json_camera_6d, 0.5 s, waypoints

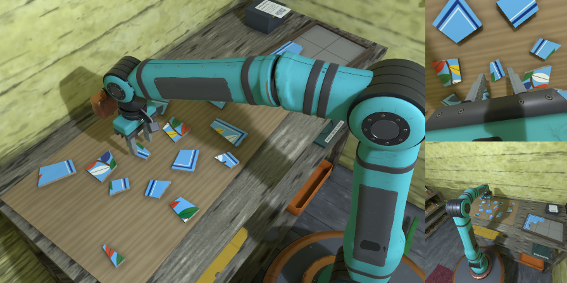R -194 5 1047, 0 65 76, -58 62 -53, 47. Camera 856, 0 -65 -76
{"arm": {"position": [-0.194, 0.005, 1.047], "rotation": [0.815, 0.442, -0.375, -0.579, 0.619, -0.530], "gripper": 0.047}}

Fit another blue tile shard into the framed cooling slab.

{"arm": {"position": [-0.194, 0.025, 1.072], "rotation": [0.810, 0.450, -0.376, -0.586, 0.614, -0.529], "gripper": 0.047}}
